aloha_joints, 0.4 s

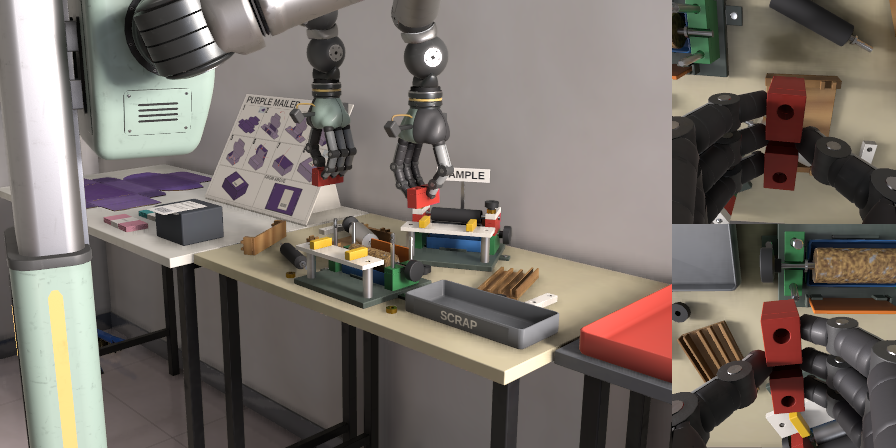R joints 111 17 -115 97 -69 18 56, 529 -68 189, 0 0 -100, -39 92 0, 15, tips 0 -16 143, 23 16 146, 0 16 146, -23 17 146. L joints 115 40 -117 122 -71 11 98, 447 185 190, 0 -1 -100, -31 95 -1, 15, tips 0 16 143, 23 -16 146, 0 -16 146, -23 -16 146. Torso joints 739. Base. Camera -175 -1300 485, 38 89 -25, 92 -40 -1
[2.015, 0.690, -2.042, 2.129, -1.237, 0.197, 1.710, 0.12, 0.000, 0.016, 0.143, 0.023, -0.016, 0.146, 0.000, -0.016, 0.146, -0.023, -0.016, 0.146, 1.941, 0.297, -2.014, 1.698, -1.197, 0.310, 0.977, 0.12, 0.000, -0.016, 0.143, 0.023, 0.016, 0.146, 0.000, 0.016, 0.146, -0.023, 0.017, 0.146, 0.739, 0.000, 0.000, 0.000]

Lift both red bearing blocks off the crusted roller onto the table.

[2.016, 0.902, -2.151, 2.075, -1.248, 0.126, 1.433, 0.00, 0.000, -0.012, 0.128, 0.023, 0.000, 0.140, 0.000, 0.000, 0.139, -0.023, 0.001, 0.139, 1.852, 0.192, -2.094, 1.409, -1.146, 0.347, 0.670, 0.00, 0.000, 0.013, 0.128, 0.023, 0.000, 0.139, 0.000, 0.000, 0.139, -0.023, 0.001, 0.140, 0.739, 0.000, 0.000, 0.000]
